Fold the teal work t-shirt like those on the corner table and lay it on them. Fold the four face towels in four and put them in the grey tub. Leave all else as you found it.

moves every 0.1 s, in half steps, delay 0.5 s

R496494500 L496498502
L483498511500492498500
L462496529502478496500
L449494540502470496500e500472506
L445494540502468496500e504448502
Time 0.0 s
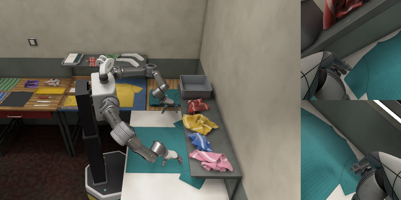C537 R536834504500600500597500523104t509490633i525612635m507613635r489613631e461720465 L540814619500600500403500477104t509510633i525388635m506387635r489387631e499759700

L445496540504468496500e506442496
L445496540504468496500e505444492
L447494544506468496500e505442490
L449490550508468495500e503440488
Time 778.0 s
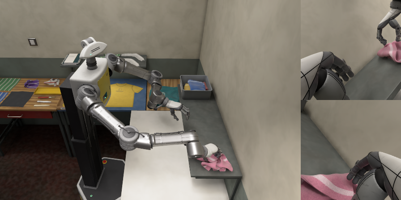C537 R588772467523596515582473550044t514521634i524581635m506581635r489581631e470718455 L553763542547586481420550533061t512488634i525410635m507410635r489410631e507747648

hold
R496498504
hold
hold
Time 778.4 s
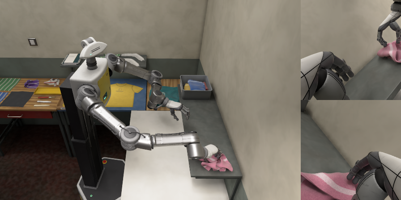C537 R589775468524596515582472551044t514521634i524581635m506581635r489581631e471720456 L553763542547586481420550533061t512488634i525410635m507410635r489410631e507747648

hold
hold
hold
R494494504
hold
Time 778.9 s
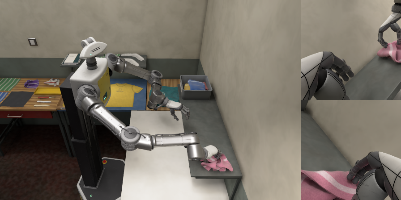C537 R589776468524596515582472550044t514521634i524581635m506581635r489581631e471720456 L553763542547586481420550533061t512488634i525410635m507410635r489410631e507747648

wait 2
R496500504
R496504506
R496506506
R494504504
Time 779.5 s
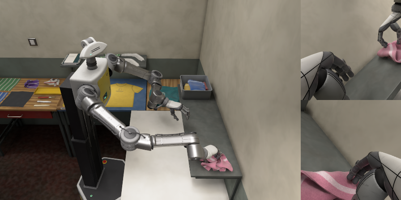C537 R589776468524596515582472550044t514521634i524581635m506581635r489581631e471720456 L553763542547586481420550533061t512488634i525410635m507410635r489410631e507747648

R494504504
R494504504500500498500
R494506504
R496506504
R496504506
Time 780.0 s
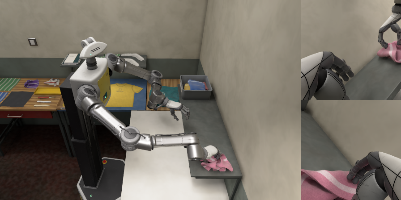C537 R589777468524596515582472550044t514521634i524581635m506581635r489581631e471721456 L553763542547586481420550533061t512488634i525410635m507410635r489410631e507747648

R496504506
hold
R494498504502500498500
hold
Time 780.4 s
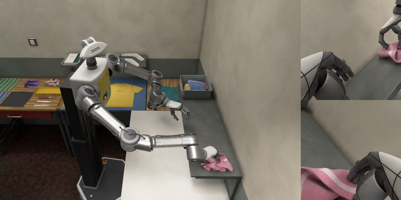C537 R588779468524596515581471551044t514521634i524581635m506581635r489581631e471722456 L553763542547586481420550533061t512488634i525410635m507410635r489410631e507747648

R496496502500500500500
hold
hold
R496498506
